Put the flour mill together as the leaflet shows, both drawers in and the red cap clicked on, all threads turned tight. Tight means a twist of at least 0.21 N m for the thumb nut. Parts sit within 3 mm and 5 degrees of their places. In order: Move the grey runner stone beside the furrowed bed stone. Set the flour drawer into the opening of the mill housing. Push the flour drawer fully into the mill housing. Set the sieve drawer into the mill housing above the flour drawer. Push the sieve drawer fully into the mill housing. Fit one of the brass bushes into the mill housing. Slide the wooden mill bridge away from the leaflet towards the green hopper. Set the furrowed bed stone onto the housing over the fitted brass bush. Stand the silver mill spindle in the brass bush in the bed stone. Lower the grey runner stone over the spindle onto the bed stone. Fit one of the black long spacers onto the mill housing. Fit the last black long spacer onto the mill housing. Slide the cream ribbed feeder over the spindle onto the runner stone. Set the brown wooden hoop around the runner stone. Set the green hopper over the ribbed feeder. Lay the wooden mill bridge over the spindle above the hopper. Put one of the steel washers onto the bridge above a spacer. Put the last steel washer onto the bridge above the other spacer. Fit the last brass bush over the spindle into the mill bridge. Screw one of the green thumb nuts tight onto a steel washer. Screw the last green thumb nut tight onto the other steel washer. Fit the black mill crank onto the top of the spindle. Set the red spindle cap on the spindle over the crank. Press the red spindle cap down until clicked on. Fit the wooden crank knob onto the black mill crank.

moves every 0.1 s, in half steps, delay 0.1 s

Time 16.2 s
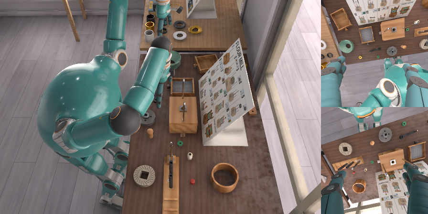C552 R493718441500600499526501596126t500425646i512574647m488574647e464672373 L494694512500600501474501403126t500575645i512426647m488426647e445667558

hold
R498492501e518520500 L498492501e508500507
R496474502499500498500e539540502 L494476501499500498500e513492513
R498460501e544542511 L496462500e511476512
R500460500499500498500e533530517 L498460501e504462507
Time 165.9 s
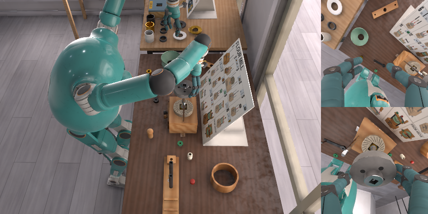C552 R518743468472593479559500419092t500442646i512552646m488552647e492680419 L506719547501600500555500416054t500536645i512465646m488465647e451663598

R499514503
R501534502e505510502
R500548500e508516503
R500548500e509520500
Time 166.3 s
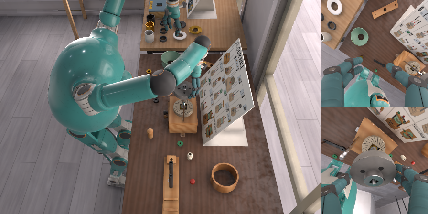C552 R518747469471593479559500419092t500442646i512552646m488552647e493681419 L506719547501600500555500416054t500536645i512465646m488465647e451663598

R500552500e512526501
R503546501e511524504
R503540501e508520503
R500532500e505514502
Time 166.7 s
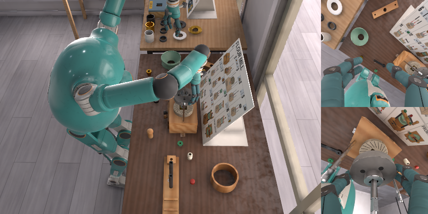C552 R518758469471593479559499419092t500442646i512552646m488552647e495686419 L506719547501600500555500416054t500536645i512465646m488465647e451663598

R500522500
R500514500
R500510500
R500508500
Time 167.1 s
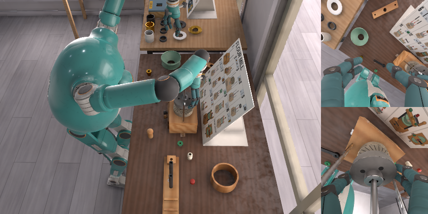C552 R518764469472593479559500419092t500442646i512552646m488552647e496689419 L506719547501600500555500416054t500536645i512465646m488465647e451663598

hold
Ri500483500
hold
hold
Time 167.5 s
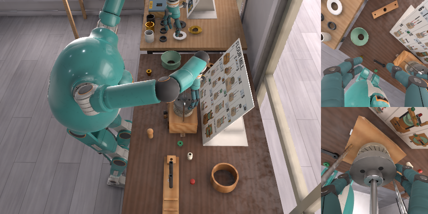C552 R518766469471593479559500419092t500442645i512551646m488551647e496690419 L506719547501600500555500416054t500536645i512465646m488465647e451663598

hold
hold
hold
R501512502
R501524502
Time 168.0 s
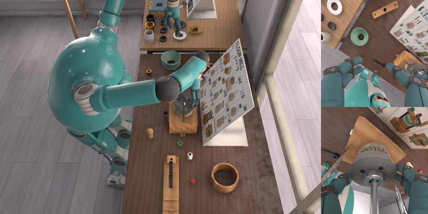C552 R518766469472594479559500419092t500442645i512552646m488551647e496690419 L506719547501600500555500416054t500536645i512465646m488465647e451663598

R500528500
R502524499
R500518500
R501510502
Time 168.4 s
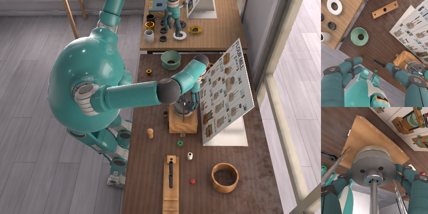C552 R518772469471593479559500419092t500442645i512552646m488551647e497693420 L506719547501600500555500416054t500536645i512465646m488465647e451663598

hold
hold
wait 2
R501500502t500518501i500487500m500486500
Rt500506501i500496500m500495500
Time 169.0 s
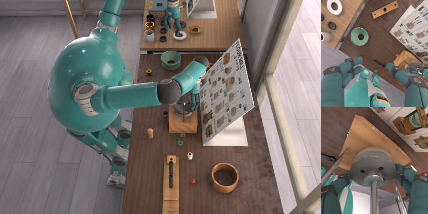C552 R518773469472593479559500419092t500442645i512552646m488551647e497694420 L506719547501600500555500416054t500536645i512465646m488465647e451663598

Rt500499500i500501500m500501500
Rt500498500i500502500m500502500
Rt500497500i500503500m500503500
Rt500496500i500504500m500504500
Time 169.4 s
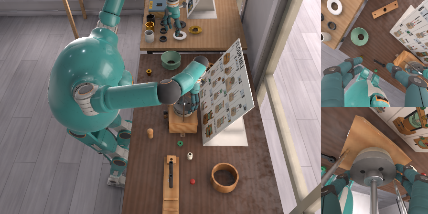C552 R518773469472594479559500419097t500440645i512553646m488554646e497694420 L506719547501600500555500416054t500536645i512465646m488465647e451663598

Rt500495500i500508500m500509500
Rt500498500m500507500
hold
Rt500502500m500501500
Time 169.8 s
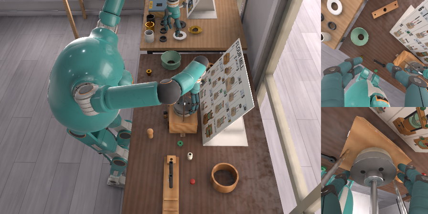C552 R518773469472594479559500419109t500435645i512560646m488561647e497694420 L506719547501600500555500416054t500536645i512465646m488465647e451663598

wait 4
R500476500 L496486509500502500500
R499450498 L488472522500506500500
R497428499 L475474544500512500500
R498418501e485454501 L465486565500518500500
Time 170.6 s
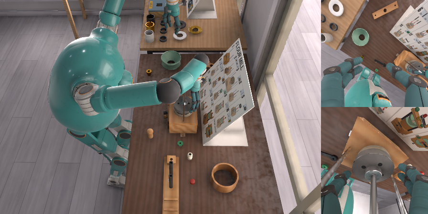C552 R518768469472594479559500419108t500437645i512562646m488562647e497691419 L505716549501600500553500415054t500536645i512465646m488465647e449663599

R499412503 L464502565500518500500
R500412500t500505500i500495500m500496500 L472518555500514500500
R498410492t500512500i500487500m500488500 L481522534502508499500
R494414479500498500500t500512500i500487500m500488500 L490520516503504501500
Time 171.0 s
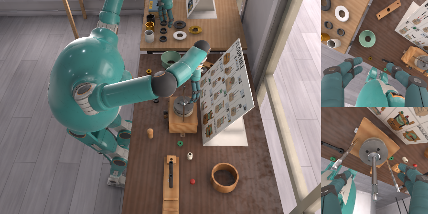C552 R518749469472594479559499419106t500438645i512561646m488561647e493682419 L497716562501600499542499409054t500536645i512465646m488465647e444674612

R487432448503494496500i500487500m500488500 L496512506501502502500
R479454419505492493500t500505500i500487500m500488500e460468417
R474480401505490493500t500504500i500487500m500488500e451478399
R474498395507488492500t500506500i500488500m500488500e448496392 L499500498
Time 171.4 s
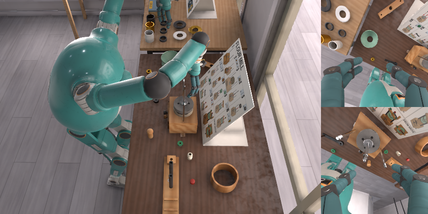C552 R515734458476595480562499421079t500449645i512545646m488546647e486674408 L496719565501600500540499409054t500536645i512465646m488465647e443677614

R474512395509486491500t500508500i500488500m500488500e442508390
R474518396509486491500t500509500i500488500m500488500e436516396
R475520398509486491500t500509500i500489500m500488500e430522401
R476528400509486491500t500512500i500495500m500495500e424528408
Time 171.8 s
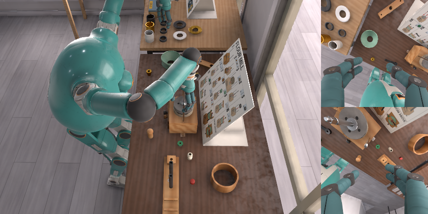C552 R510735436484598484569499428056t500458645i512530646m488532647e473675385 L496719564501600500540499409054t500536645i512465646m488465647e443677614

R477530402511486490500t500512500i500496500m500495500
R476538400512486492500t500512500m500496500
R475542403512486492500t500502499i500497499m500496499
R478550408510486493500t500510497i500490498m500489497
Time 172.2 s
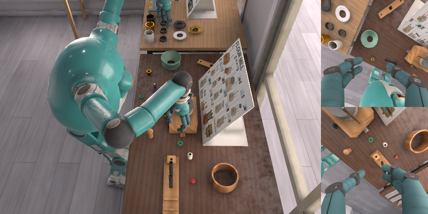C552 R505742414493599491577500436036t500471646i512524646m488525647e456683366 L496719565501600500540499409054t500536645i512465646m488465647e443678614

R481562418510488493500t500502500i500499500m500499500
R484570428508490494500t500509498i500496499m500495499
R489572447506492495500t500499502i500504502m500504502
R493570468504494496500t500499501i500504501
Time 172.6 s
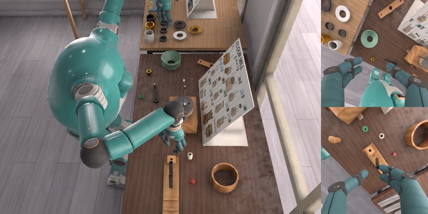C552 R501755395499600498582500443025t500477644i512519645m488519646e438691356 L496719564501600500540499409054t500536645i512465646m488465647e443678614

R496556484m500504501
R499536494502498499500i500502500 L500500500
R502518499
R500506500
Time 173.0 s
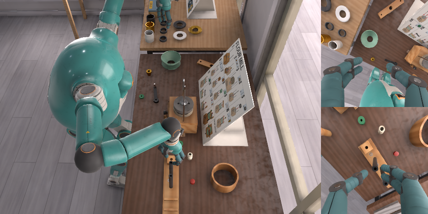C552 R499767391500600500584500446029t500477645i512523647m488522647e435694354 L496719564501600500540500409054t500536645i512465646m488465647e443678614

R500500500
hold
R500502500
R498514496497502499500
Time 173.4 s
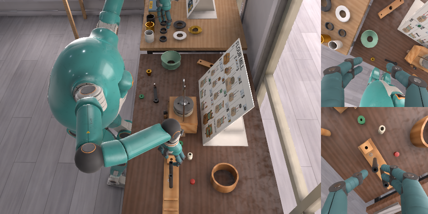C552 R499768390501600501584500446029t500476645i512523647m488523647e435694354 L496719564501600500540500409054t500536645i512465646m488465647e443677614

R497528495
R498534496
R499534498
R500528500
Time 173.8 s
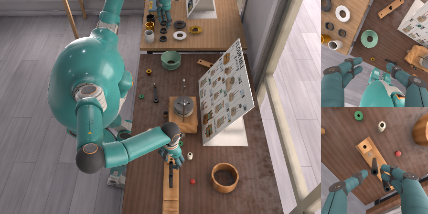C552 R499774390501600499584499445029t500476645i512523647m488523647e436695354 L496719564501600500540500409054t500536645i512465646m488465647e443677614

R500520500
R500510500
hold
hold
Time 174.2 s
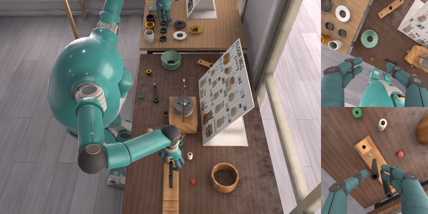C552 R499778390501600499584499445029t500476645i512523647m488523647e437695354 L496719564501600500540500409054t500536645i512465646m488465647e443677614

Rt500503500i500496500m500496500
Rt500504500i500495500m500495500
Rt500504500m500495500
Rt500504500i500495500m500495500
Rt500504500i500495500m500495500
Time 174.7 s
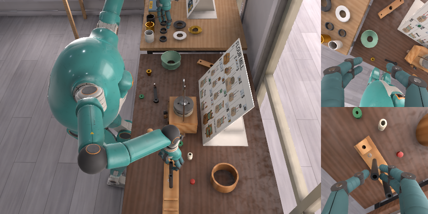C552 R499778390501600499584499445021t500480645i512518647m488518647e437695354 L496719564501600500540500409054t500536645i512465646m488465647e443677614

Rt500504500i500495500m500495500
Rt500504500i500495500m500495500
Rt500504500i500495500m500495500
Rt500504500i500495500m500495500
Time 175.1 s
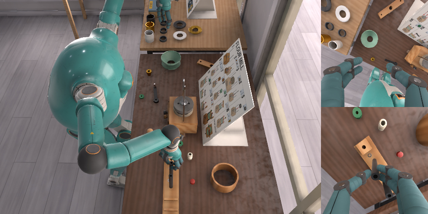C552 R499778390501600499584499445011t500485645i512513647m488513647e437695354 L496719564501600500540500409054t500536645i512465646m488465647e443677614

Rt500499500i500495500m500499500
Rt500509496i500493497m500492497
Rt500520490i500487493m500485493
Rt500524488i500484492m500483492
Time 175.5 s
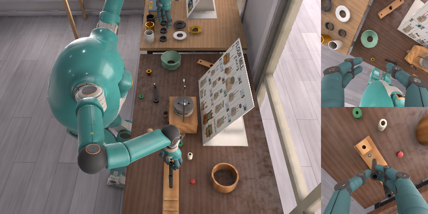C552 R499778390501600499584499445008t500485645i512510647m488511647e437695354 L496719564501600500540500409054t500536645i512465646m488465647e443677614

Rt500518491i500488494m500486493
Rt500517492
hold
hold
R500482500
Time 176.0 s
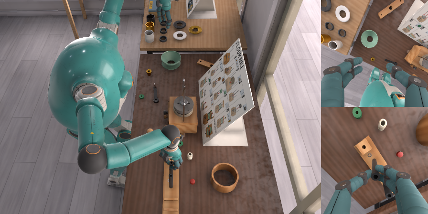C552 R499778390501600499584499445005t500487645i512509646m488510646e437695354 L496719564501600500540500409054t500536645i512465646m488465647e443677614

R498464501
R498454501
R496452502
R489454510
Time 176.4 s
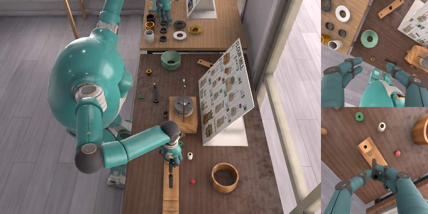C552 R499770390501600500584499445005t500488645i512509646m488510646e435694354 L496719564501600500540500409054t500536645i512465646m488465647e443677614

R480456523500498500500
R464458548500494500500
R451458572498488501500
R452458583498482501500e516482510
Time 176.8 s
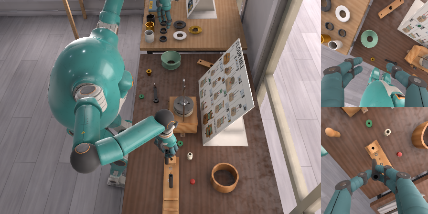C552 R493760397501600499585498448005t500488645i512509646m488510646e432693354 L496719564501600500540500409054t500536645i512465646m488465647e443677614

R460454590501480502500t500519490i500485493m500484492e529474512
R470452591501478502500t500522488i500483492m500482491
R477452592499476503500t500524486i500482490m500480490
R486448597500474500500t500524487
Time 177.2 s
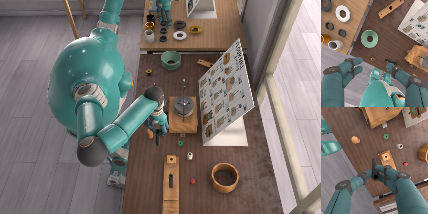C552 R485750417501600499592498462005t500488644i512509646m488510646e438688356 L496719564501600500540500409054t500536645i512465646m488465647e443677614

R493448598500474500500
R502448593501476502500i500482491e573450560
R509446594501476502500e570448568
R517446595501476502500e567452574
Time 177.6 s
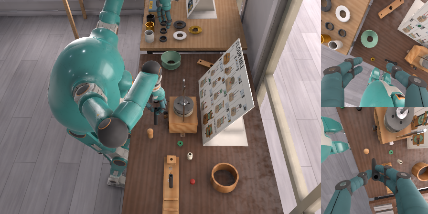C552 R484740435501600499598498478004t500488644i512509646m488510646e454679367 L496719564501600500540500409054t500536645i512465646m488465647e443677614

R524448591501476502500
R532450589502474499500
R539450590502474499500
R547452588500476500500e547474584
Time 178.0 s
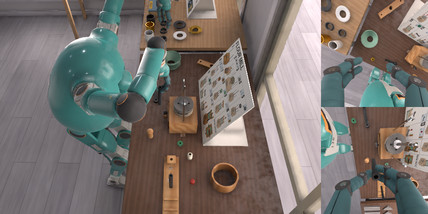C552 R490727458501600499600499499004t500488644i512509646m488510646e468670384 L496719564501600500540500409054t500536645i512465646m488465647e443677614

R556456584500476500500e542480587
R565462579500478500500e541492585
R570470572502482499500e539502581
R568480560502486499500e530502572
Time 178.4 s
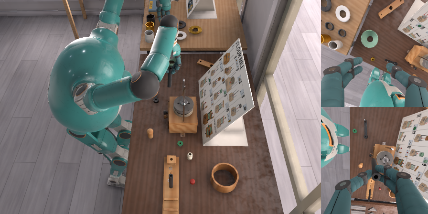C552 R501719475500600499599500515004t500488644i512509646m488510646e479666403 L496719564501600500540500409054t500536645i512465646m488465647e443677614

R565492548501490497500
R549504531
R535510516500498500500
R517506507
